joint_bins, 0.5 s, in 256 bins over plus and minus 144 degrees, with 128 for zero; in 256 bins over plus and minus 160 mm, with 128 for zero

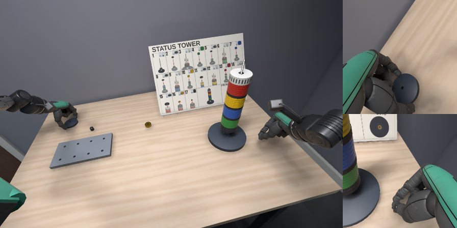R joints 69 42 -71 100 42 -56 73, 593 -66 821, 3 38 -92, 100 -7 0, 0, tips 15 39 123, 17 51 125, 6 44 68, -10 41 61, -21 40 55. L joints 80 89 -99 60 130 -32 -40, 432 708 775, 0 2 -100, -98 -18 0, 37, tips 15 -9 125, 15 -80 125, 6 -43 74, -10 -40 66, -21 -39 59. Torso joints 202. Base. Head 25 33. Camera 158 37 1256, 66 35 -67, 41 -91 -7

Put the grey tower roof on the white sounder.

128 128 128 128 128 128 128 0 128 128 128 128 128 128 128 128 128 128 128 128 128 128 128 129 129 129 130 124 127 131 54 128 123 127 129 133 127 128 128 125 128 128 125 129 128 126 128 128 128 128 128 128
